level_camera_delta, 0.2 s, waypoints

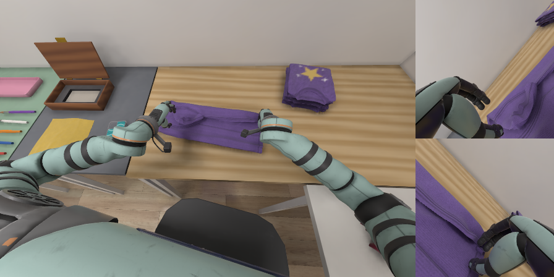R 185 515 340, 5 98 19, 23 -19 95, 22, tips 13 22 105, 18 57 106, 3 57 105. L -148 440 327, 10 91 41, -23 42 -88, 36, tips 13 -15 104, 17 -64 105, 3 -64 105. Base. Head 15 52. Camera 537, -4 88 48, 100 4 0

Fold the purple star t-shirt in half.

R499500493493500501500t500499500i500500500m500500500 L500500500500500500499t500500500m500500500
